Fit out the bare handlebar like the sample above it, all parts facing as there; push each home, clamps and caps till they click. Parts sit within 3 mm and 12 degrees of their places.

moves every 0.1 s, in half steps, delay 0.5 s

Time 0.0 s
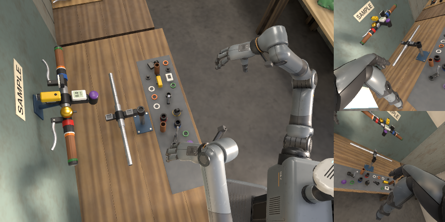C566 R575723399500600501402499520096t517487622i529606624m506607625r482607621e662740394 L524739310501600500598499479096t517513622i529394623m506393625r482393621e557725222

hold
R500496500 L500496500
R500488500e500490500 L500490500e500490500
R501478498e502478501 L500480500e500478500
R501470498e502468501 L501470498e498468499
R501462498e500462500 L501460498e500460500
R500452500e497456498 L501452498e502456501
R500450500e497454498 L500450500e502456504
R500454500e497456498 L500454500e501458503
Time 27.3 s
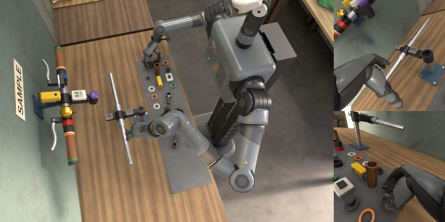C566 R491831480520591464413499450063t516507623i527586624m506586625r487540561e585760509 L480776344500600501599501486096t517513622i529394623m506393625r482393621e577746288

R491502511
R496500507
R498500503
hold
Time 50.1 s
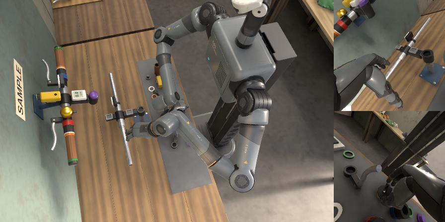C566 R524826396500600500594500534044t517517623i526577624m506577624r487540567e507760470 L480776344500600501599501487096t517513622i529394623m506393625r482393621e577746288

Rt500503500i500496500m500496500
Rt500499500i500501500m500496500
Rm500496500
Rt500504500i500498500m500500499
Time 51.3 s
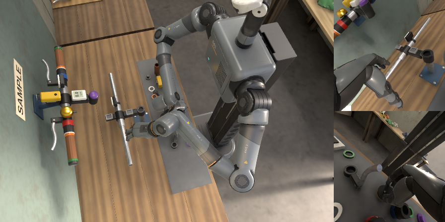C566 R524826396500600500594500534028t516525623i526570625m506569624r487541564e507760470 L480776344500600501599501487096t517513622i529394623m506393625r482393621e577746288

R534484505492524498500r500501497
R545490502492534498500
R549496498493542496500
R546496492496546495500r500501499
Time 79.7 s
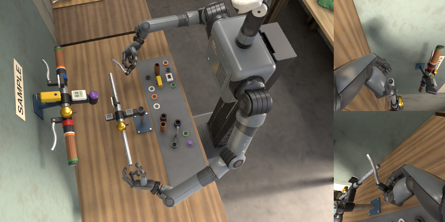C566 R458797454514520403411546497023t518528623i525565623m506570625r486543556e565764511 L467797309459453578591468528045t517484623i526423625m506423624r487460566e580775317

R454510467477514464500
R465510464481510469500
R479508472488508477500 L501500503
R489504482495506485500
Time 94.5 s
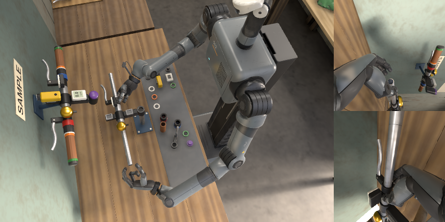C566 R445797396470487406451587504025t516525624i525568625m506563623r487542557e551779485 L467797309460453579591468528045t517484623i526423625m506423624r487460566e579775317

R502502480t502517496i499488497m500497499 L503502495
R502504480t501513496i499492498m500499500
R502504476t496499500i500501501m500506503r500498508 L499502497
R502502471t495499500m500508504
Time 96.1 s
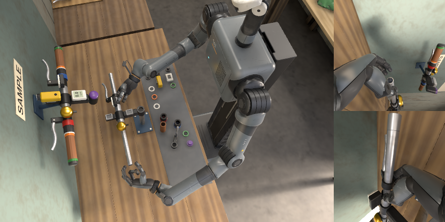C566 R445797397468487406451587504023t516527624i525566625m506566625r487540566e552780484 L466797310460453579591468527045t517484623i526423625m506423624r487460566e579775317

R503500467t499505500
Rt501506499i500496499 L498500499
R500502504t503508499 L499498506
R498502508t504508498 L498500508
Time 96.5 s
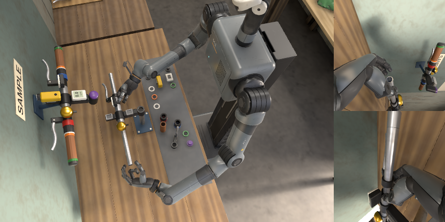C566 R446797395469486406451587503025t515525624i525567625m506566625r487540566e553780483 L466797311461454579591469527045t517484623i526423625m506423624r487460566e579775317

Rt505509498i500496499 L497502505
Rt505510498i500495499
R498500503t505510498 L498500499
R496502511t505511498 L498500499
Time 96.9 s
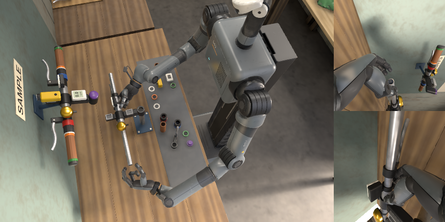C566 R447797389469487406451587504027t511523624i525568625m506566625r487540566e553781478 L467797309460453579591468527045t517484623i526423625m506423624r487460566e579775317

R493502521t505511498i499494499
R491500525t504512498 L500500500
R491500525t504513497i499493498 L501500498
R491502525i499492498
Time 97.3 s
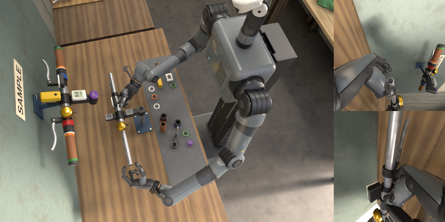C566 R447797390469487406451587504026t514524624i525568625m506566625r487540566e553781479 L466797310460453579591468527045t517484623i526423625m506423624r487460566e579775317

R491502525t504514497
R493502521t504515497i499491498
Rt504515497 L498500503
Rt503515496i500495498m500499499
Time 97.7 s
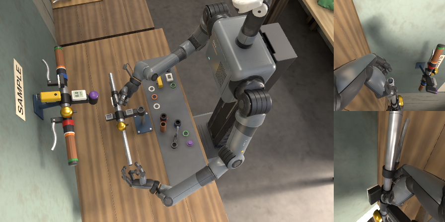C566 R446797393469487406451587504026t516524624i525568626m506566625r487540566e553781481 L466797310460453579591468527045t517484623i526423625m506423624r487460566e579775317

Rt504516496
hold
Rt504517496m500498499
Ri500495499
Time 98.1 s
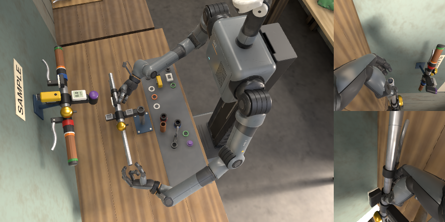C566 R446797396469487406451587504024t517525624i525565625m506566625r487540566e552780483 L466797310460453579591468527045t517484623i526423625m506423624r487460566e579775317

R497502501500500500500
Rt504518496i500496499
hold
Rm500497500
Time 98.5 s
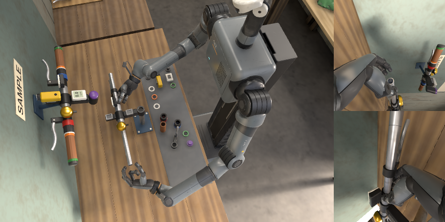C566 R446797396469487406451587504024t517526624i525565624m506567625r487540566e552780484 L466797310460453579591468527045t517484623i526423625m506423624r487460566e579775317

Rt503513496i500499499m500501500
Rt503507497i501506499m500508500
Rt503501497i501512499m500514499
R495504504t503498498i501513499m500513499
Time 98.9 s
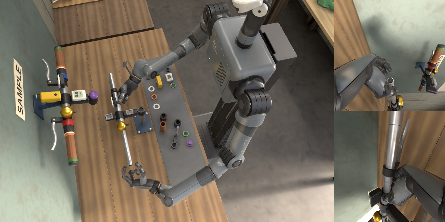C566 R446797396470487406450587504023t517527624i525566625m506567624r487540566e552780483 L466797310460453579591468527045t517484623i526423625m506423624r487460566e579775317

Rt502496499i501509501m500506500
Rt501496500i500503501
Rt500495500
Rt499494501m500499500
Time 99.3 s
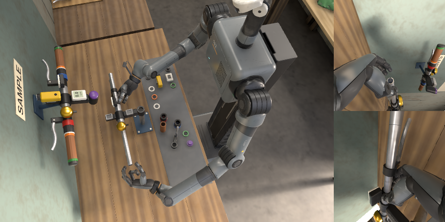C566 R446797395470487406450587504027t517527623i526569624m506571625r487540566e552780483 L466797310460453579591468527045t517484623i526423625m506423624r487460566e579775317

R502498501t498494501
R502500504502502497500t498495501
R507502508502502492500
R513498510501502489500
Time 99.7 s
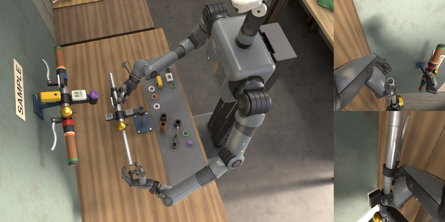C566 R445797396469487406451587504042t520522622i527580625m506580624r487540566e552780484 L466797310460453579591468527045t517484623i526423625m506423624r487460566e579775317

R518496508502504485500
R518496508504504481500
R514496508505502480500
R507494508505500475500
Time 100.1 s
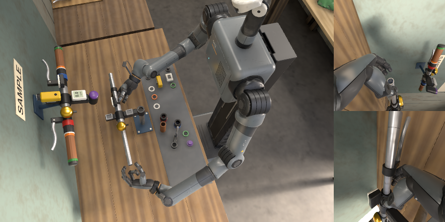C566 R446797397468488406452588505047t518515623i526579625m506579624r487540566e553780483 L466797310460453579591468527045t517484623i526423625m506423624r487460566e579775317

R500496509507500472500
R498496508508500470500
R498496508509500468500
R498496508509500468500
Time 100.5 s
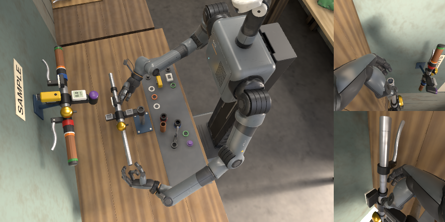C566 R449797399465495407464593508048t517515623i526579625m506579624r487540566e556780483 L466797310460453579591468527045t517484623i526423625m506423624r487460566e579775317

R497496505508500470500
R496498507508500470500e455488502
R495498509506500469500
R493496508506500469500
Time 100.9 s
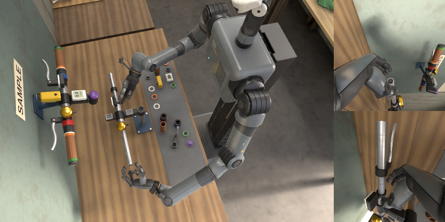C566 R449797401464507407485598513048t517515623i526579625m506579624r487540566e551780484 L466797310460453579591468527045t517484623i526423625m506423624r487460566e579775317

R493498508508498470500
R490496510508498470500
R487496511508500470500
R486498513508500470500
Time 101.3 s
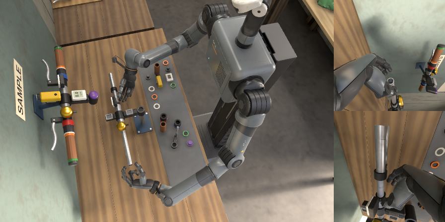C566 R449796402467521408509598520048t517514623i526579625m506579624r487540566e542778484 L466797310460453579591468527045t517484623i526423625m506423624r487460566e579775317

R485498514509500468500
R484498512508500470500
R484498512507500472500
R486496513506500473500
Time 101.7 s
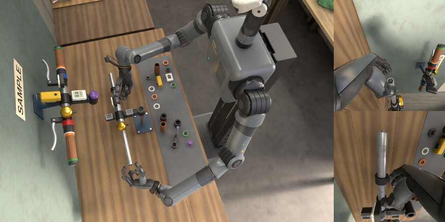C566 R447796405474533409531592525048t517514623i526579625m506579624r487540566e532775482 L466797310460453579591468527045t517484623i526423625m506423624r487460566e579775317

R487496515507500476500
R487498518505500482500
R486500520502500488500
R488500521503500490500
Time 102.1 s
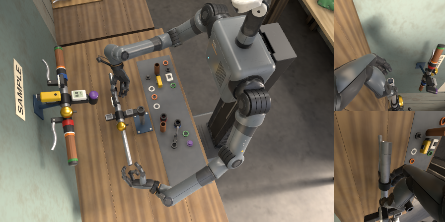C566 R444796408483544412552580530048t517514623i526579625m506579624r487540566e522770478 L466797310460453579591468527045t517484623i526423625m506423624r487460566e579775317

R489500519503500490500
R490498513
R495498509501500498500
R498500503501500498500
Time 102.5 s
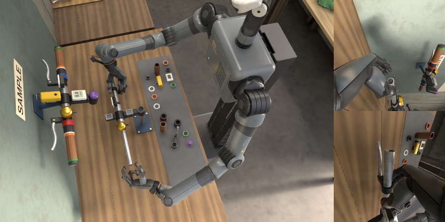C566 R441796411490549414564570532048t517514623i526579625m506579624r487540566e514765475 L466797310460453579591468527045t517484623i526423625m506423624r487460566e579775317

hold
hold
hold
R501500503t499504500i500496500m500496500
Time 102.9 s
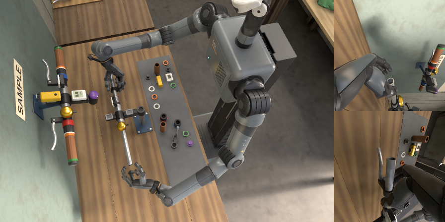C566 R439796415493551414568566533048t517514623i526579625m506579624r487540566e511762475 L466797310460453579591468527045t517484623i526423625m506423624r487460566e579775317

Rt500506500i500497500m500497500
R501498503499500502500t501521497i499490499m500490498r500500498
R501498503498498503500t500503500i500498500m500499500r500500501
Rt501515497i499491499m500492498r500500499
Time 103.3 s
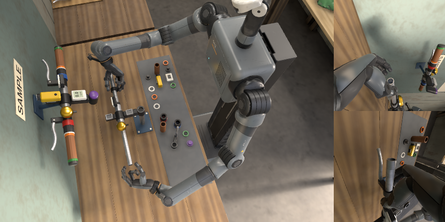C566 R439796415493551415568565534048t517514623i526579625m506579624r487540566e510762474 L466797310460453579591468527045t517484623i526423625m506423624r487460566e579775317

R501500503t500493501i500502500m500503501r500500501
R501500503t500493501i500503500
Rt500496501i500502501m500498502
Ri500501500m500496500
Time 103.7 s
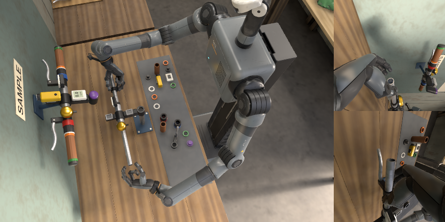C566 R439796415493551414568566533032t517524623i526573624m506573624r487540566e510762475 L466797310460453579591468527045t517484623i526423625m506423624r487460566e579775317

Rm500495500
Rt500512498i500494499m500496498
Rt503532490i499484497m500487495r500500498
Rt500504500i500496500m500499500r500500501
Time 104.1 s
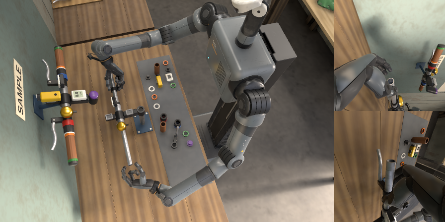C566 R439796416493551414567566534038t517519624i526574624m506574624r487540566e511762475 L466797310460453579591468527045t517484623i526423625m506423624r487460566e579775317

Rt501510498i500497500m500495499r500500499
Rt503528490i499487497m500486495r500500498
Rt505542481i498481494m500480491
Rt504537485i499484495m500483493r500500497
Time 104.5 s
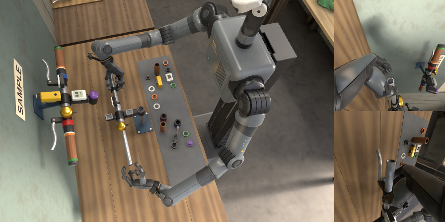C566 R439796416493551414567566534030t517524623i526572624m506568624r487540566e511762475 L466797310460453579591468527045t517484623i526423625m506423624r487460566e579775317

Rt504533488r500500497
Rt504527491i499488497m500486495
Rt503521494i499492498m500489496r500500497
R502502497498500503500t503514497i500496500m500493498r500500497
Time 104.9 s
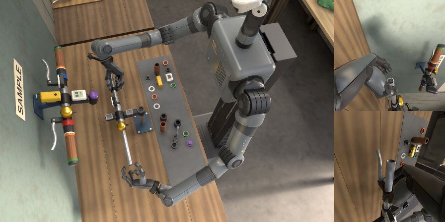C566 R439795416493551414567566534026t517526623i526569624m506567624r487540565e511762475 L466797310460453579591468527045t517484623i526423625m506423624r487460566e579775317

R503502495497500510500t502510498i500498500m500494498
R505504491495500518500t502508499i500499500m500496499r500501497
R505504487493500524500t501506499i500501500
R506504485491500527500t501506499m500497499r500502499
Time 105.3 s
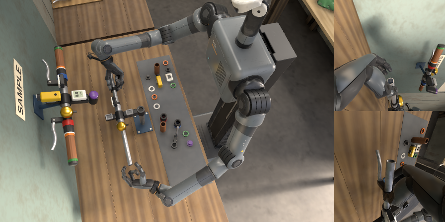C566 R439795416493551414567566534025t516526623i525568624m506567624r487540561e511762475 L466797310460453579591468527045t517484623i526423625m506423624r487460566e579775317

R507504483491500527500t500506499r500501501
R506504485493500528500t500508498m500496499
R505504487492500530500t500509498i500499500
R504504489490500529500t501510498m500495498
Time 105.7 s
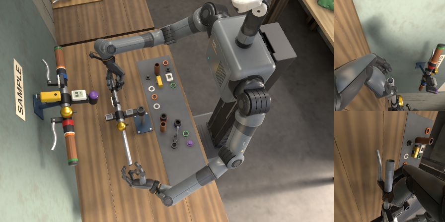C566 R439795416488548413560573532026t517525624i525568624m506567625r487541558e513764477 L466797310460453579591468527045t517484623i526423625m506423624r487460566e579775317

R504504489491500527500t501511498i500498500m500494498r500500499
R504504489493500528500i500497500
R504504484492500530500t500512497
R505504482490500529500i500497499e540514511
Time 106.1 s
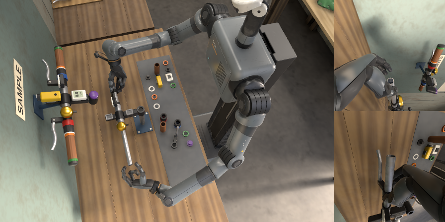C566 R440795413479540411543586528027t517525624i526569624m506568625r487542558e521769480 L466797310460453579591468527045t517484623i526423625m506423624r487460566e579775317

R504504484491500527500
R504504489493500528500t501509498i500498499m500495498
R503504490493500528500t501510498m500494498r500501499
R504504489493500528500t501513497i500497500m500493498
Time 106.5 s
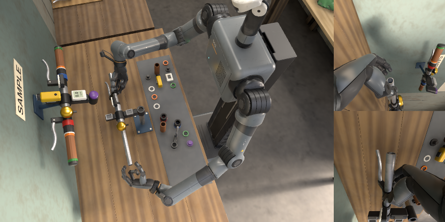C566 R441796412472530409523594523026t517525624i525569625m506567624r487542558e530773483 L466797310460453579591468527045t517484623i526423625m506423624r487460566e579775317

R503504486492500530500t501515496i500496499
R503504486490500529500i500495499m500492497
R502504488491500527500i500496499
R502504488493500528500t500513497
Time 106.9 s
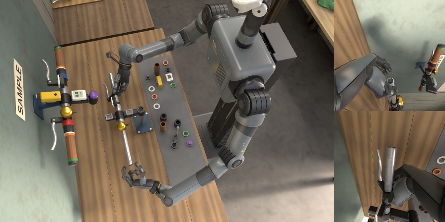C566 R442796409467518407502598518026t517525624i526569624m506567624r487542557e538776485 L466797310460453579591468527045t517484623i526423625m506423624r487460566e579775317

R503504486493500528500
R502504485493500528500
R502504485493500528500
R502504488493500528500
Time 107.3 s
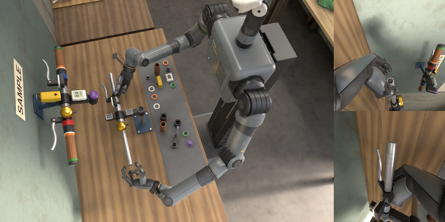C566 R442796407465505407481597512026t517525623i526569624m506567624r486543557e546779484 L466797310460453579591468527045t517484623i526423625m506423624r487460566e579775317

R501504489492500530500
R500504491492500526500t500510498i500498500m500494498
R499502493495500518500
R499500493496500511500t500512498
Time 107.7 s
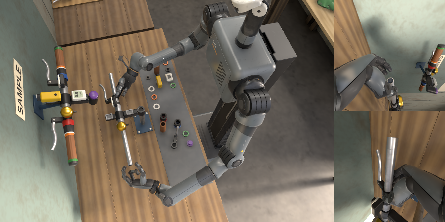C566 R443796404465493407461592508026t517525623i526569624m506567624r486543557e553780483 L466797310460453579591468527045t517484623i526423625m506423624r487460566e579775317

R501500494t501513497i500497500m500493498
hold
R500500496500498500500t500511497i500498499m500494498
Rt500509498i500499500m500495498
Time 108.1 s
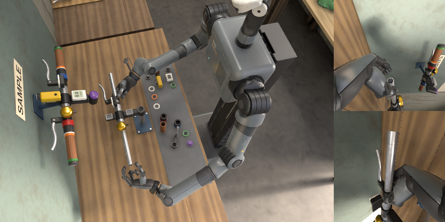C566 R443797402468481407443582503026t517525624i525568624m506567624r486543557e556781482 L466797310460453579591468527045t517484623i526423625m506423624r487460566e579775317

Rt500507498m500496498
Rt500508498i500499500m500495498
Rt500509498m500494498
Rt500510498i500498500
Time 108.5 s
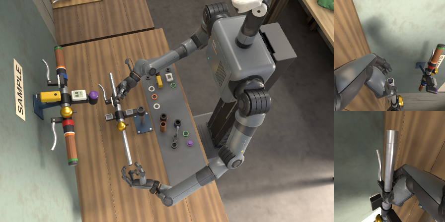C566 R444797402468478408440580502026t517525624i525569625m506567625r486543557e556781483 L466797310460453579591468527045t517484623i526423625m506423624r487460566e579775317

Rt502524493i500491498m500487495r500499501
Rt503533488i499486496m500483493r500499502
R500500496499500502500
R499500493t503534486i499485495m500482492r500499502
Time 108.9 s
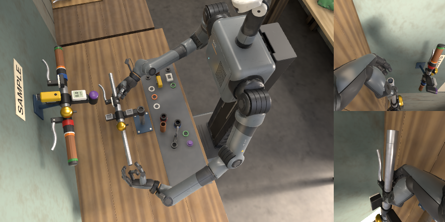C566 R444797402469478408440580502027t517525623i526569624m506567624r486543557e556780483 L466797310460453579591468527045t517484623i526423625m506423624r487460566e579775317

R500500491501498503500t504534486i499484495m500481492
R500498491501498503500t504535486
R500500491499498502500t504535485i499484495m500480491
R500500491
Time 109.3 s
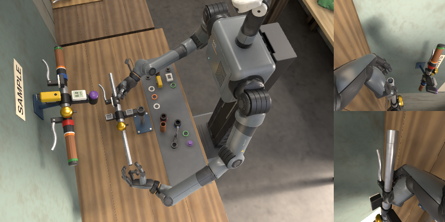C566 R444797402469478408440580502025t517526623i525568624m506567624r487542558e556780483 L466797310460453579591468527045t517484623i526423625m506423624r487460566e579775317

Rt505536484i499483495m500479490
hold
hold
R501500489497504501500
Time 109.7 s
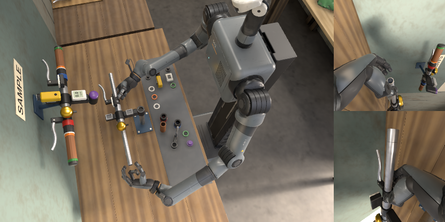C566 R444797402469477408438578502024t516527623i525568624m506567625r487541559e556781483 L466797310460453579591468527045t517484623i526423625m506423624r487460566e579775317

R502500488496508500500
R501500489495510497500
R500500491495510497500t505537483m500478489
R500500491495510497500e518506473
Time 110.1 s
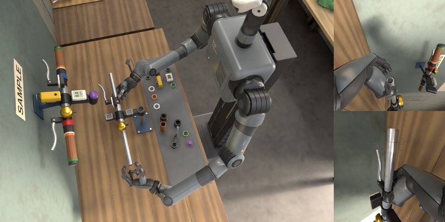C566 R444797402469477408437578501024t516528623i525568624m506567625r487541559e556781483 L466797310460453579591468527045t517484623i526423625m506423624r487460566e579775317

R499500493495510497500t505539482i499483494m500476488r500501499
R500500491
R502500485t506540481i499482494e500502491
R502500480e497500494
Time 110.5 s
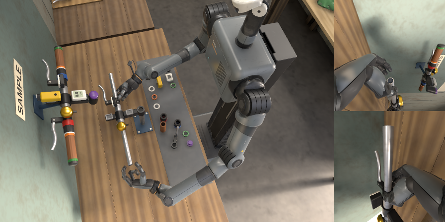C566 R444797400463474411438578503023t517528623i525567624m506567625r487541559e560782478 L466797310460453579591468527045t517484623i526423625m506423624r487460566e579775317

R504498477t506542479i499481493m500475487
R503498474
R504500472498498499500t507543478m500474487 L501502494
R504498472t507544477i499480493r500500499
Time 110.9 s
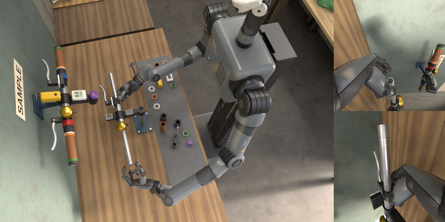C566 R445797400458472414439579504023t516528623i525567624m506567625r487542558e564783473 L466797310460453579591468527045t517484623i526423625m506423624r487460566e579775317

R504498472t507545476i498478492m500476489 L502502492
Rt507546475m500475488
hold
Rt507547474i498477491
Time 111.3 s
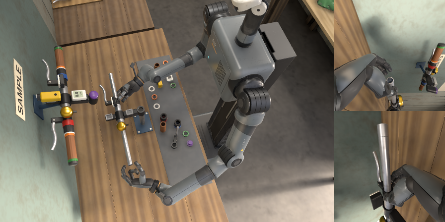C566 R445797399457472414439579505023t516528623i525566624m506567624r487542558e565783471 L466797311460454579591468527045t517484623i526423625m506423624r487460566e578775317

R505498471501496498500t507548473i498476491m500474487
R507498467503498499500
R507496467504500500500t508549471i498475490m500473486r500500499
R508496465504500500500
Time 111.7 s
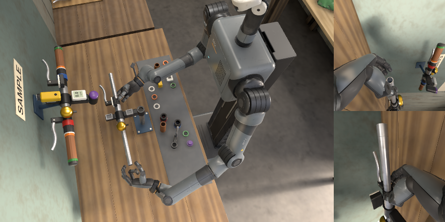C566 R445797399456472415439579505022t517528623i525567624m506567625r487542557e565784470 L466797311460454579591468527045t517484623i526423625m506423624r487460566e579775317

hold
hold
R505498466
hold
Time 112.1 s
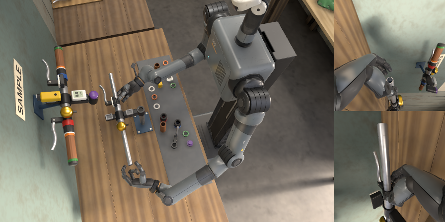C566 R445797399455473415438578508022t517529623i525567624m506568625r487542557e566784469 L466797311460454579591468527045t517484623i526423625m506423624r487460566e579775317

hold
R503498470
R502500476497494498500e481500521
R499500481497492498500e475498536
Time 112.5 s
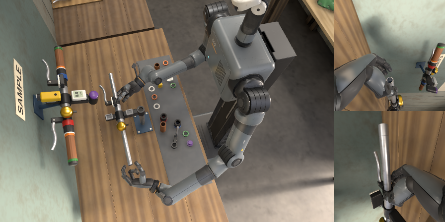C566 R445796399454474415438578510022t518530622i525568624m506568625r486542557e568784466 L466797311460454579591468527045t517484623i526423625m506423624r487460566e579775317

R499500486497492498500e475496532
R497500489497494498500e479496525
R496500491497496498500e483498522
R497500494e487498515 L497502498
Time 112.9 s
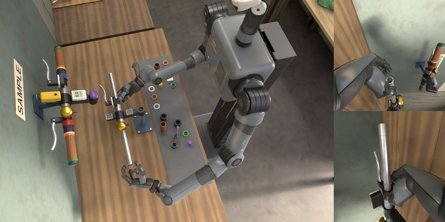C566 R445796399454474415438578509022t517530623i525568624m506568625r486542557e568784466 L466797311460454579591468527045t517484623i526423625m506423624r487460566e579775317

Re492498507
hold
R498500492 L498502499
R499500497500500500500 B500500500
